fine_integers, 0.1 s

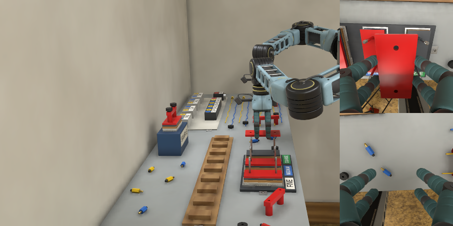R 385 -226 132, 0 0 -100, -4 -100 0, 61, tips 19 -38 131, 19 39 131, -19 38 131, -19 -39 131. L 391 130 127, 0 0 -100, 1 -100 0, 50, tips 19 33 131, 19 -34 131, -19 -34 131, -19 33 131. Base. Camera 386 1715 596, 19 -95 -24, -98 -18 -6
38454,-22617,13236,31408,-662,47,6074,1855,-3835,13064,1857,3859,13106,-1857,3829,13089,-1857,-3856,13098,39118,12970,12728,-31395,-187,26,5037,1856,3270,13081,1857,-3386,13088,-1857,-3373,13111,-1857,3287,13095,0,0,0

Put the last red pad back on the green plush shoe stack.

38414,-22608,13257,31408,-663,55,6073,1855,-3855,13065,1857,3806,13098,-1857,3775,13080,-1857,-3891,13099,39086,11548,12683,-31402,-185,56,3540,1856,2023,12841,1857,-1315,12689,-1857,-1306,12708,-1857,1278,12689,3,7,-3
